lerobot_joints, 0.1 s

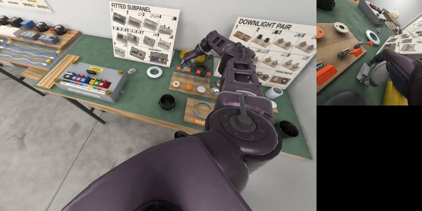R joints 69 60 -84 34 133 -74 -94, 493 -471 876, 0 1 -100, 56 83 1, 25, tips 13 13 104, 13 66 105, 5 36 62, -8 33 55, -18 33 50. Torso joints 674. Base. Camera 107 -36 1376, 41 -23 -88, -50 -87 0
{"j1.pos": 68.8, "j2.pos": 60.3, "j3.pos": -83.8, "j4.pos": 34.3, "j5.pos": 133.2, "j6.pos": -73.6, "j7.pos": -94.3, "grip.pos": 31, "thumb_x.pos": 12.6, "thumb_y.pos": 13.0, "thumb_z.pos": 104.4, "index_x.pos": 12.7, "index_y.pos": 65.5, "index_z.pos": 105.3, "middle_x.pos": 5.4, "middle_y.pos": 36.5, "middle_z.pos": 62.0, "ring_x.pos": -8.0, "ring_y.pos": 33.5, "ring_z.pos": 55.3, "little_x.pos": -17.8, "little_y.pos": 32.9, "little_z.pos": 49.9, "t1.pos": 673.7, "forward.pos": 0.0, "left.pos": 0.0, "turn_left.pos": 0.0}

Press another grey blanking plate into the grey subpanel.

{"j1.pos": 68.4, "j2.pos": 59.5, "j3.pos": -83.6, "j4.pos": 32.9, "j5.pos": 133.3, "j6.pos": -73.7, "j7.pos": -95.0, "grip.pos": 32, "thumb_x.pos": 12.8, "thumb_y.pos": 13.4, "thumb_z.pos": 104.4, "index_x.pos": 12.7, "index_y.pos": 65.6, "index_z.pos": 105.3, "middle_x.pos": 5.4, "middle_y.pos": 36.5, "middle_z.pos": 62.0, "ring_x.pos": -8.0, "ring_y.pos": 33.5, "ring_z.pos": 55.4, "little_x.pos": -17.7, "little_y.pos": 32.9, "little_z.pos": 49.9, "t1.pos": 673.7, "forward.pos": 0.1, "left.pos": -0.2, "turn_left.pos": 0.0}
